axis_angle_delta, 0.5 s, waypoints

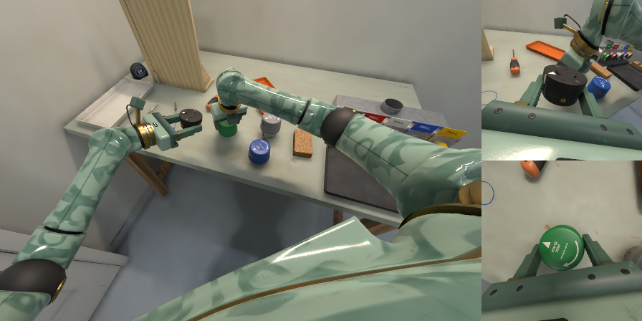R 620 -162 49, 34 0 -94, 1 -100 1, 73. L 574 -37 139, 30 -92 -26, -95 -32 1, 59. Camera 149 -27 519, 52 -21 -83, -37 -93 0

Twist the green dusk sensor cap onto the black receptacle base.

right position: 0.0 0.0 8.0; rotation: 0.67 0.72 -0.19 0.2; gripper: 6.3
left position: 0.0 0.0 0.0; rotation: 0.71 -0.70 0.04 0.6; gripper: 4.9
